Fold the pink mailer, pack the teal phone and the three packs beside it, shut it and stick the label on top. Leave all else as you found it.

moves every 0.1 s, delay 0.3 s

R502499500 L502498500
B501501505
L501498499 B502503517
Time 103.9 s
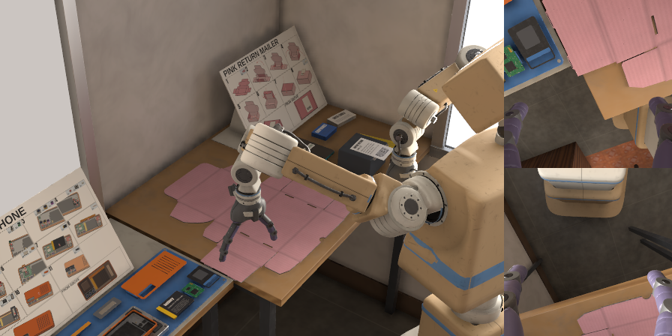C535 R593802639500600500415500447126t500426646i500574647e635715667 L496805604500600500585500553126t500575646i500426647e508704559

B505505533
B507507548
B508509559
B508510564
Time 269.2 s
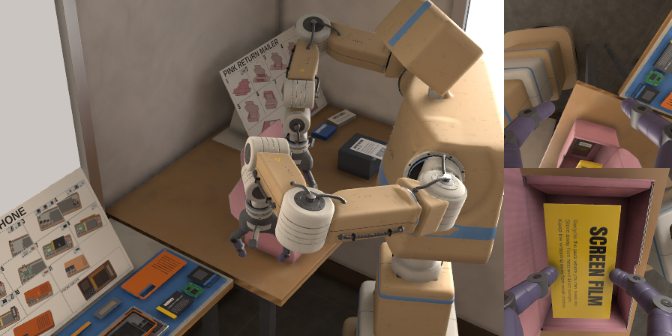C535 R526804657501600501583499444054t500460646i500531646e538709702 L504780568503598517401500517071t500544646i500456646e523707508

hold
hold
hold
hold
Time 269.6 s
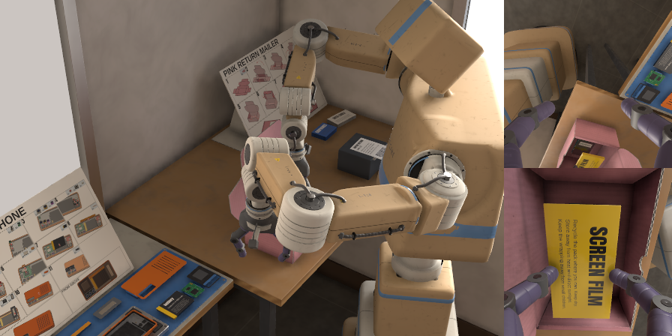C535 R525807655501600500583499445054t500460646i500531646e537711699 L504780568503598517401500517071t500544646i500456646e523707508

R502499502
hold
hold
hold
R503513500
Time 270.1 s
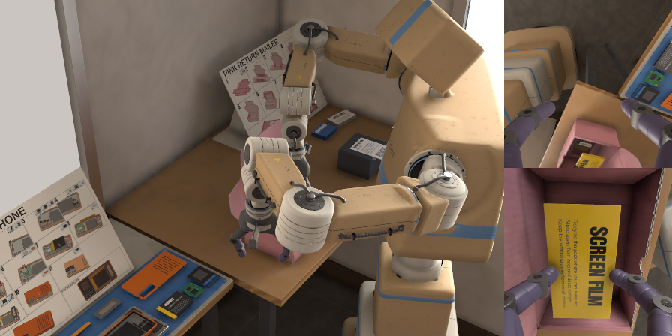C535 R525807655500600500583500444054t500460646i500531646e538711700 L504780568503598517401500517071t500544646i500456646e523707508

R505527499
R504533498
R503534499
R502527500
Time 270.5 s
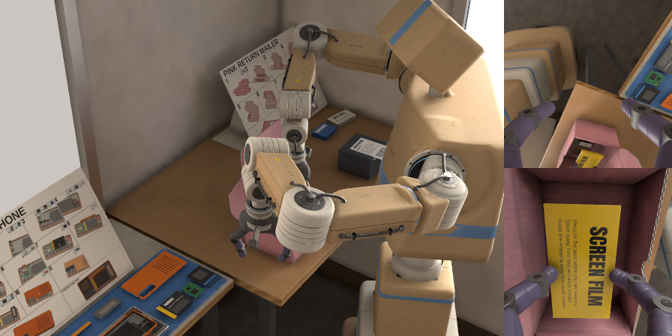C535 R526812655501600500583499444054t500460646i500531646e537713700 L504780568503598517401500517071t500544646i500456646e523707508

R501518501
R501508501
hold
hold
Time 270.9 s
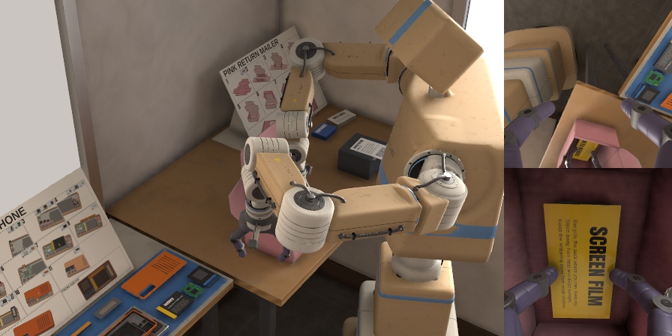C535 R526825654501600500583499444054t500460646i500531646e537724697 L504780568503598517401500517071t500544646i500456646e523707508

Ri500487497
Rt500506499i500492498
Rt500502500i500502500
Rt500499500i500509500
Ri500510500
Ri500509500
Ri500504500
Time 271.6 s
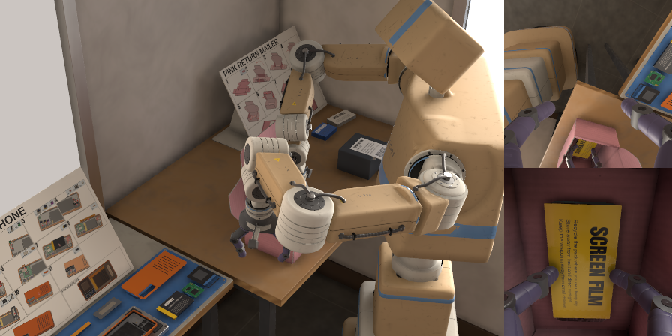C535 R526827654500600500583500444055t500460646i500531646e537725697 L504780568503598517401500517071t500544646i500456646e523707508

R501499500t500499501
R501496500
R501483500
R502467500
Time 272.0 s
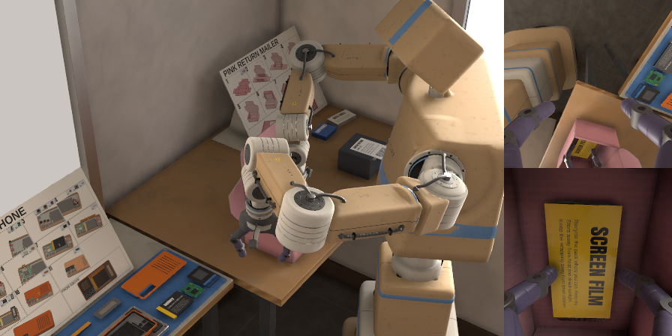C535 R526827654500600500583500444064t500459646i500540646e537725697 L504780568503598517401500517071t500544646i500456646e523707508

R504451499e501465503 Le499501502
R508443500e504458506
R520455515
R531473532
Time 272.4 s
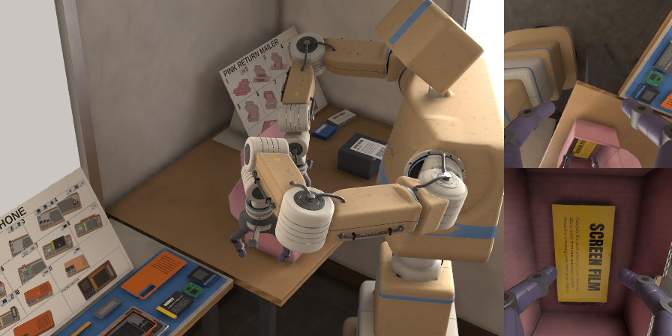C535 R527817654500600500583500444065t500458647i500540646e537721698 L504780568503598517401500517071t500544646i500456646e523707508

R536487547
R536497555
R536500557501501499500
R535501558e548503553
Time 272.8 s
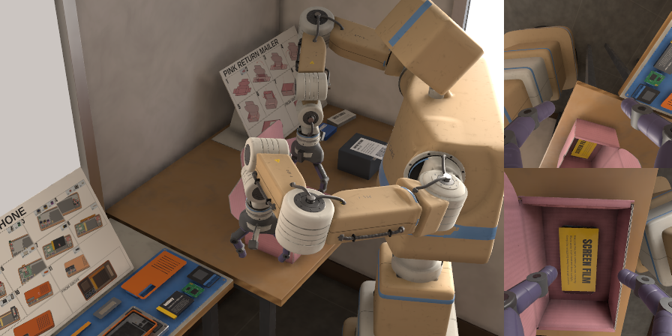C535 R536800663499600499583500445065t500458647i500540646e542706708 L504780568503598517401500517071t500544646i500456646e523707508

R529501560e558505550
R523501562e569510548
R516501564e572513538
R509501565501501500500
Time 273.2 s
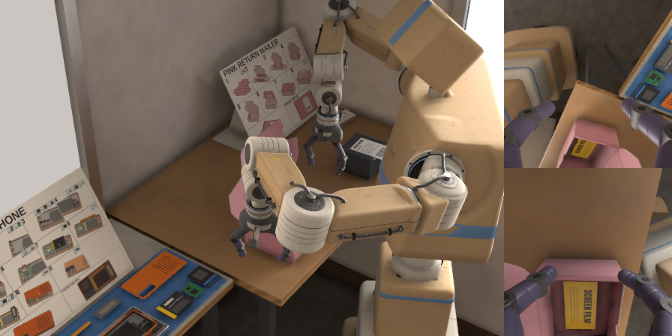C535 R550800688500600500583500444065t500458647i500540646e559707731 L504780568503598517401500517071t500544646i500456646e523707508

R505500566
R503500567501501500500
R502500566
R502500568502501500500
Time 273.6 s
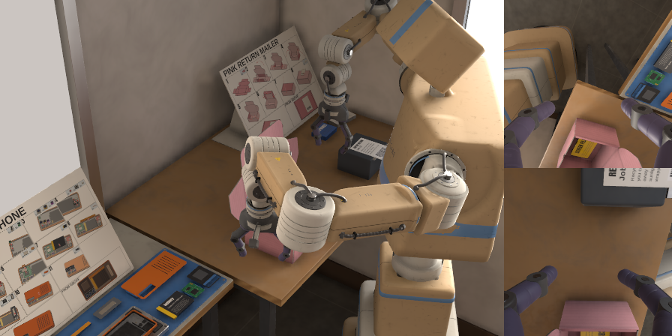C535 R556801717500600499582499443065t500458647i500540646e591713748 L504780569503598517401500517071t500544646i500456646e523707508

R501500566
R501500565
R501499567502501500500
R501500565
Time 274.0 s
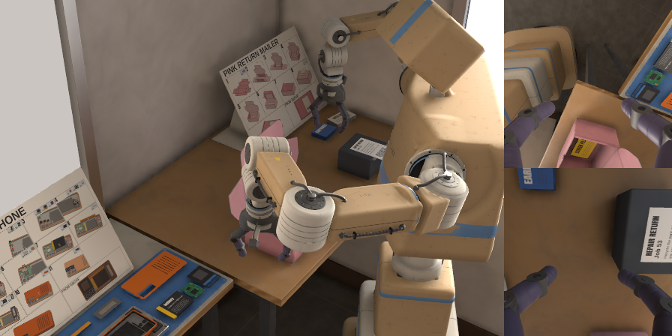C535 R557802746500600498582499442065t500458647i500540646e607718750 L504780569503598517401500517071t500544646i500456646e523707508

R501510556e470495498
R500519542
R499522522
R499521506
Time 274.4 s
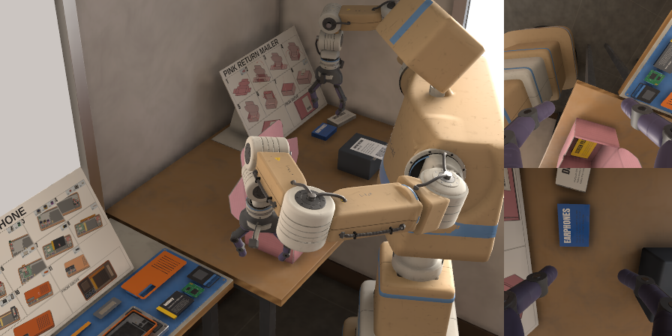C535 R558804774500600498581499442065t500458647i500540646e603718750 L504780569503598517401500517071t500544646i500456646e523707508

R499512500
R500503499
hold
hold
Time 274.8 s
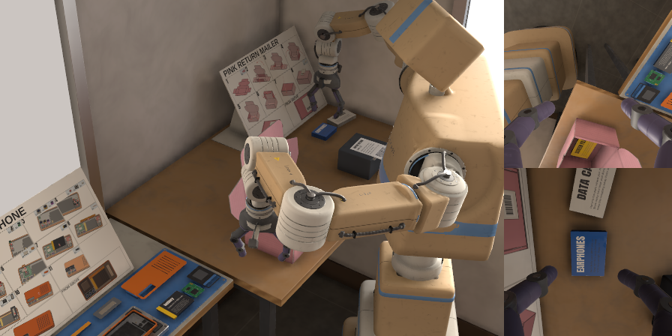C535 R558814783501600499581499442065t500458647i500540646e593719749 L504780569503598517401500517071t500544646i500456646e523707508

hold
hold
R500497498
R500497497
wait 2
R501511499t500496499i500505500e494509499
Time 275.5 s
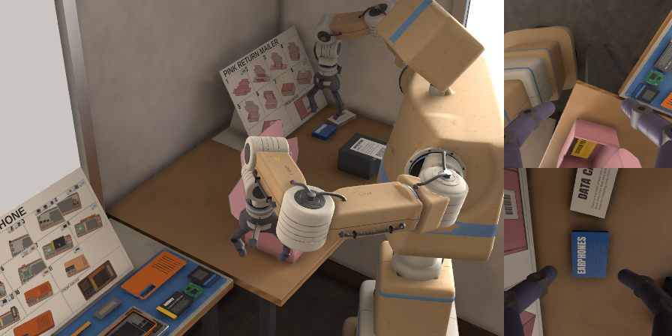C535 R558814783500600500581500442065t500458647i500540646e593720749 L504780569503598517401500517071t500544646i500456646e523707508

R501524499500499500500
R501526500
R501523499500499500500t500498500
R502521499
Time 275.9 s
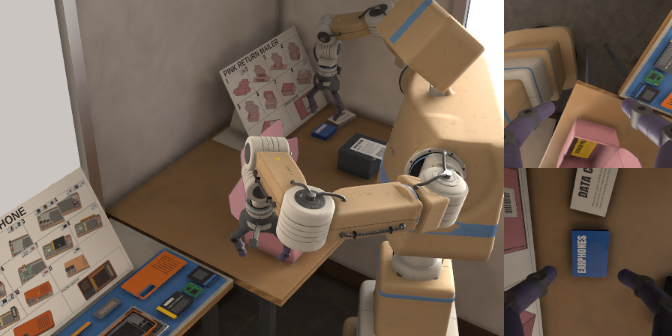C535 R558816783500600500581500442066t500458647i500541646e593721749 L504780568503598517401500517071t500544646i500456646e523707508

R502517499
R501509498
hold
hold
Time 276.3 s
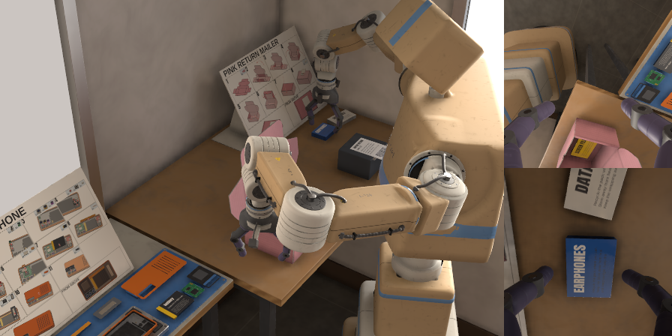C535 R558828783501600500582499443074t500454646i500545646e588727747 L504780569503598517401500517071t500544646i500456646e523707508

hold
Rt500512500i500487500
hold
Rt500512500i500488500
Rt500512500i500488500
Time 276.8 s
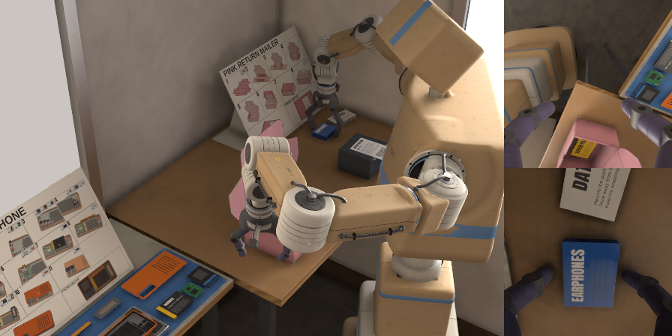C535 R558831783501600500582499443075t500454646i500545646e587728747 L504780569503598517401500517071t500544646i500456646e523707508

Rt500502500i500496500
Rt500505498i500490498
R501498499t500509497i500483496
Rt500511497
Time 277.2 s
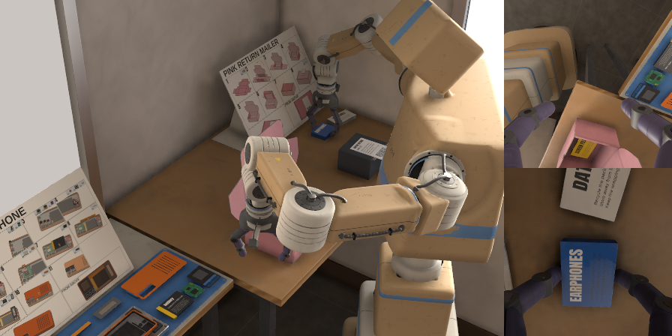C535 R558831783501600500582499443052t500466646i500534647e587728747 L504780569503598517401500517071t500544646i500456646e523707508

Rt500512498i500483496
Rt500512498
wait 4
R501492499
R501482499
R501469498
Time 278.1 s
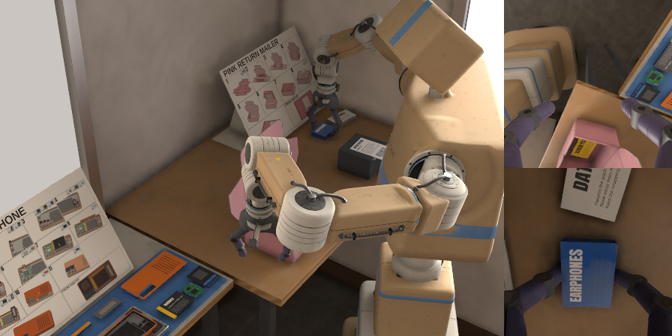C535 R558831783501600500582499443049t500467646i500532646e587728747 L504780569503598517401500517071t500544646i500456646e523707508

R501455498
R501451490
R500456475
R500469460
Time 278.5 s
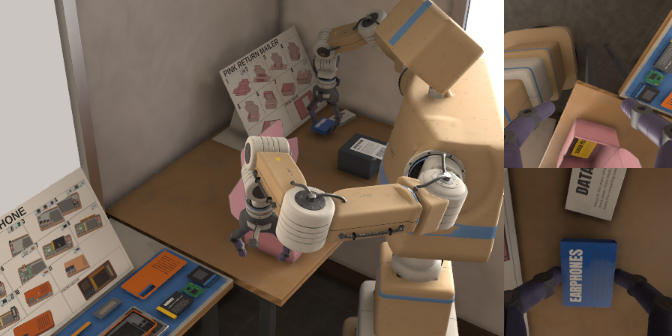C535 R558823783500600500582500443049t500467646i500532646e591724748 L504780569503598517401500517071t500544646i500456646e523707508

R500485448
R500496442
R500499439
R500500439499499500500
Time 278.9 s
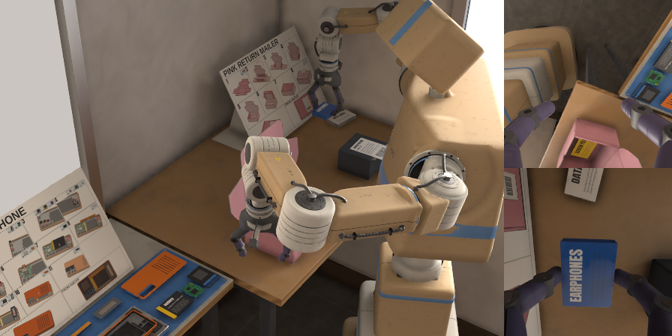C535 R557806773500600500582500443049t500467646i500532646e602719750 L504780569503598517401500517071t500544646i500456646e523707508

R500500440
R500500439
R500500439
R500500440e467494497
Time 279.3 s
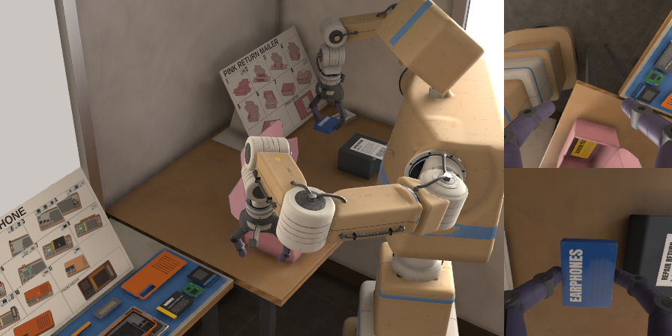C535 R557805748500600501583501444049t500467646i500532646e607720750 L504780569503598517401500517071t500544646i500456646e523707508

R500500439e458492493
R498500440e448493487
R496500439e439493480
R491499441e435490471
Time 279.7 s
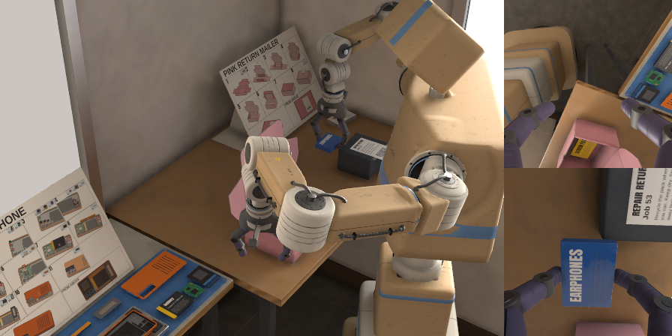C535 R556805723500600502583501444049t500467646i500532646e597718750 L504780569503598517401500517071t500544646i500456646e523707509

R484498442
R478498444
R473499449499499500500
R469498451e459494453
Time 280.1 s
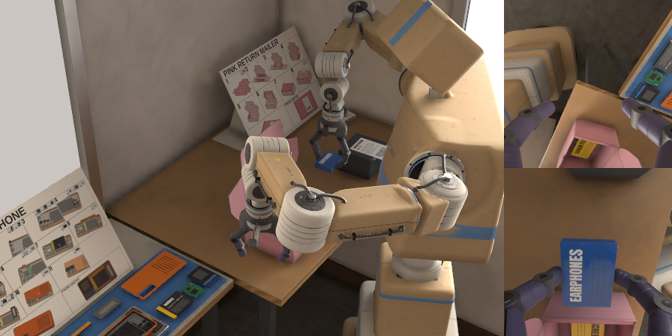C535 R553806698500600501583501444049t500467646i500532646e571714741 L504780569503598517401500517071t500544646i500456646e523707509

R467497452e465488450
R467497453e473492454
R467498454e478498455
R468497456
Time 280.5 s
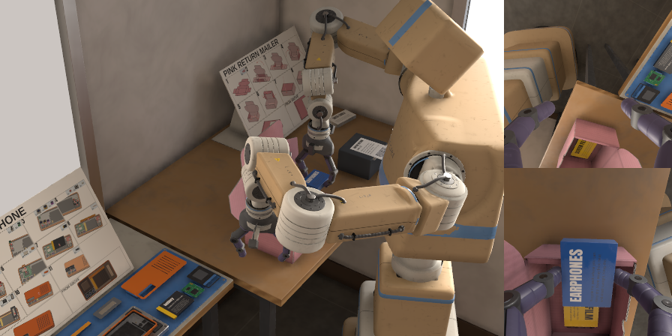C535 R541806675500600501583500444049t500467646i500532646e548712720 L504780568503598517401500517071t500544646i500456646e523707509

R469497458
R478502469
R489508484
R496509494
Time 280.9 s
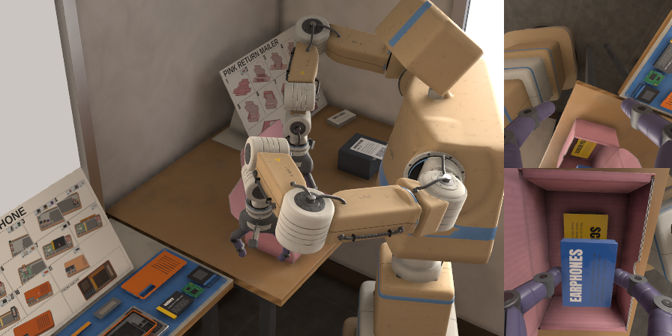C535 R526805654501600501583500444049t500467646i500532646e538710699 L504779568503598517401500517071t500544646i500456646e523707508

hold
R501500501
R501499501
hold
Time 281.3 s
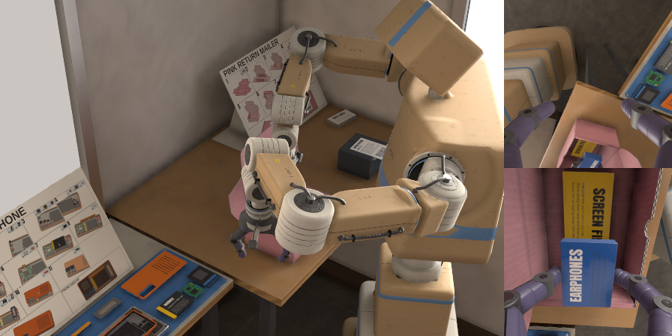C535 R519808645501600501583500444049t500467646i500532646e535713689 L504780568503598517401500517071t500544646i500456646e523707508

R501506501
R502519501
R502527501
R501531501
